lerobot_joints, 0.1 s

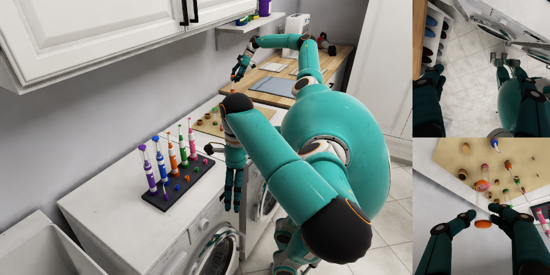R joints 67 117 -71 75 -34 64 25, 423 -622 223, 51 28 -82, -52 85 -3, 21, tips 0 -18 146, 12 20 147, -12 21 146. L joints 69 112 -20 136 -49 100 -34, 246 312 277, 0 1 -100, 0 -100 -1, 126, tips 0 75 145, 12 -74 147, -12 -74 147. Torso joints 465. Base. Camera 161 804 772, 26 -79 -55, -96 -26 -7
{"right_j1.pos": 67.3, "right_j2.pos": 117.2, "right_j3.pos": -70.8, "right_j4.pos": 74.9, "right_j5.pos": -33.6, "right_j6.pos": 63.9, "right_j7.pos": 24.9, "right_grip.pos": 17, "right_thumb_x.pos": 0.0, "right_thumb_y.pos": -17.7, "right_thumb_z.pos": 145.6, "right_index_x.pos": 11.5, "right_index_y.pos": 20.2, "right_index_z.pos": 146.6, "right_middle_x.pos": -11.5, "right_middle_y.pos": 20.9, "right_middle_z.pos": 146.4, "left_j1.pos": 69.3, "left_j2.pos": 111.9, "left_j3.pos": -19.6, "left_j4.pos": 135.8, "left_j5.pos": -49.5, "left_j6.pos": 100.0, "left_j7.pos": -34.1, "left_grip.pos": 100, "left_thumb_x.pos": 0.0, "left_thumb_y.pos": 75.1, "left_thumb_z.pos": 145.4, "left_index_x.pos": 11.5, "left_index_y.pos": -74.1, "left_index_z.pos": 146.5, "left_middle_x.pos": -11.5, "left_middle_y.pos": -74.1, "left_middle_z.pos": 146.5, "t1.pos": 465.5, "forward.pos": 0.0, "left.pos": 0.0, "turn_left.pos": 0.0}

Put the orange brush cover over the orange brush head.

{"right_j1.pos": 67.7, "right_j2.pos": 120.2, "right_j3.pos": -65.1, "right_j4.pos": 84.6, "right_j5.pos": -37.9, "right_j6.pos": 62.3, "right_j7.pos": 35.3, "right_grip.pos": 5, "right_thumb_x.pos": 0.0, "right_thumb_y.pos": -11.3, "right_thumb_z.pos": 143.4, "right_index_x.pos": 11.5, "right_index_y.pos": 14.6, "right_index_z.pos": 145.1, "right_middle_x.pos": -11.5, "right_middle_y.pos": 16.0, "right_middle_z.pos": 145.2, "left_j1.pos": 69.3, "left_j2.pos": 111.9, "left_j3.pos": -19.5, "left_j4.pos": 135.8, "left_j5.pos": -49.5, "left_j6.pos": 100.0, "left_j7.pos": -34.1, "left_grip.pos": 100, "left_thumb_x.pos": 0.0, "left_thumb_y.pos": 75.2, "left_thumb_z.pos": 145.4, "left_index_x.pos": 11.5, "left_index_y.pos": -74.1, "left_index_z.pos": 146.5, "left_middle_x.pos": -11.5, "left_middle_y.pos": -74.1, "left_middle_z.pos": 146.5, "t1.pos": 465.4, "forward.pos": 0.1, "left.pos": 0.1, "turn_left.pos": 0.0}
